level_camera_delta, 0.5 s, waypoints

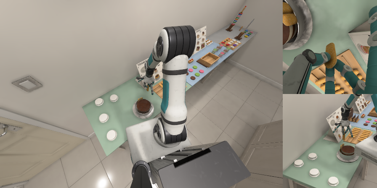R 65 729 560, 0 100 1, 76 0 65, 10, tips 0 -12 146, 99 -32 140, 8 11 146, -7 11 146, -95 -31 142. Base. Camera 888, 0 84 54, 100 0 0

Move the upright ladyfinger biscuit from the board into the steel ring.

R431461418499588501490t500508495i493502503m498494497r503493497l505502503 B500500500
